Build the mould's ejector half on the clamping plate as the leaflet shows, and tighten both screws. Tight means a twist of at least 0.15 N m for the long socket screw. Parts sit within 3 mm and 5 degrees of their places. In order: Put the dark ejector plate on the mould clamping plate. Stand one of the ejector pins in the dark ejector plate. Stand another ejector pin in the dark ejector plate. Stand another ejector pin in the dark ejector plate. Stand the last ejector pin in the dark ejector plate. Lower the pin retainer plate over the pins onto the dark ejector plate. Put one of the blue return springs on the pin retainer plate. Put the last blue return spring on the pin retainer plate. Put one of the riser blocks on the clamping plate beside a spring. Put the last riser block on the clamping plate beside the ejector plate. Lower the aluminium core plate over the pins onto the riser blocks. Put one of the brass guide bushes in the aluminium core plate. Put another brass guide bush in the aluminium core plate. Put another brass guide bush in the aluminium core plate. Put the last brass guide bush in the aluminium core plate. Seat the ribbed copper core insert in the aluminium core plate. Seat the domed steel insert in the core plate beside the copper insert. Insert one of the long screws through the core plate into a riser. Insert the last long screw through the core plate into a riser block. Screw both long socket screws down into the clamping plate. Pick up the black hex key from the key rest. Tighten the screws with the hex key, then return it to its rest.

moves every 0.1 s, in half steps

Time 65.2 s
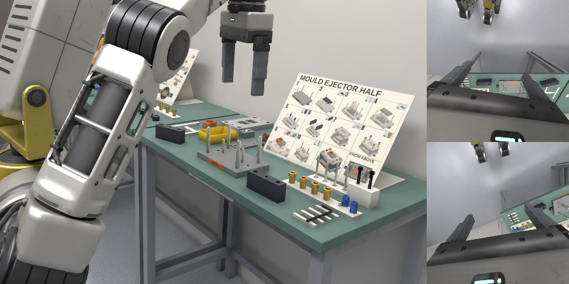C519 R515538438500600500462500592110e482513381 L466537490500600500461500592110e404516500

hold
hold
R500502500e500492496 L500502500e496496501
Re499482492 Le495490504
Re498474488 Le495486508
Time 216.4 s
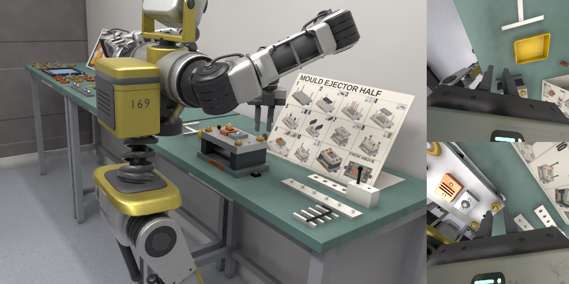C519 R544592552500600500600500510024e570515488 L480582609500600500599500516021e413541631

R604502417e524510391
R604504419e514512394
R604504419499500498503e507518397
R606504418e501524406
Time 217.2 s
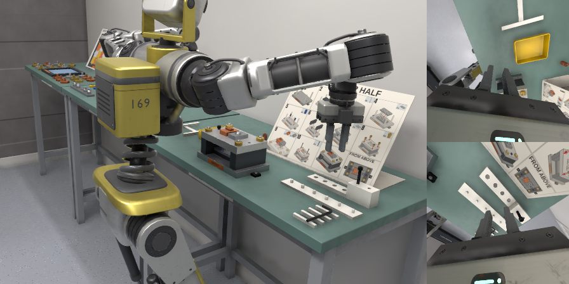C519 R589594516500600500600500510027e572523448 L480582609500600500599500516021e413541631

R578508439
R551516460
R525524482
R509518495 L501500502
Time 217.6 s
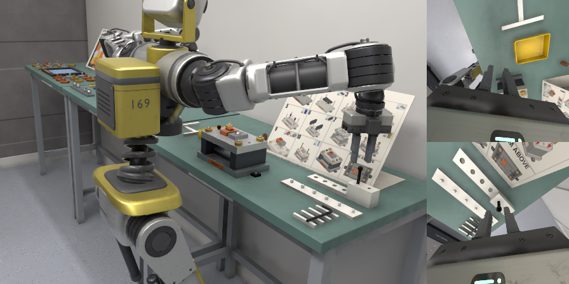C519 R601597507500600500600500510027e571527443 L480582609500600500599500516021e413541631

hold
R498500501500500500500
hold
hold
hold
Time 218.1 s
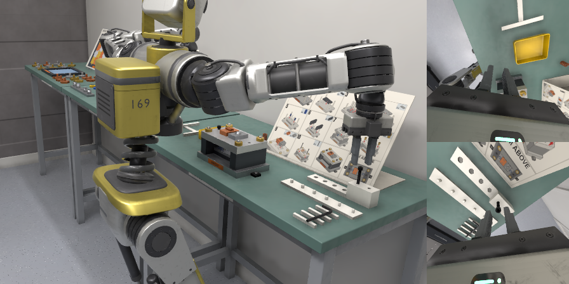C519 R601598507500600500600500510027e572527443 L480582609500600500599500516021e413541631

R503508501
R503516501
R502520499
R500516500
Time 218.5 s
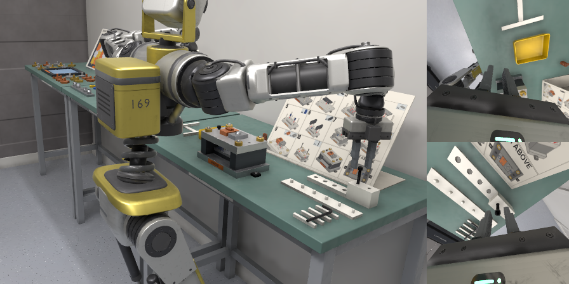C519 R601601507500600500599500510027e572528443 L480582609500600500599500516021e413541631

R500510500
hold
hold
R500500500500500500473
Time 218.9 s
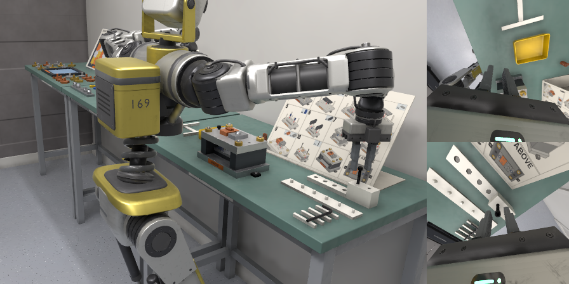C519 R601602507500600500600500510025e572529443 L480582609500600500599500516021e413541631

hold
hold
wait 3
R500484500
R500466500
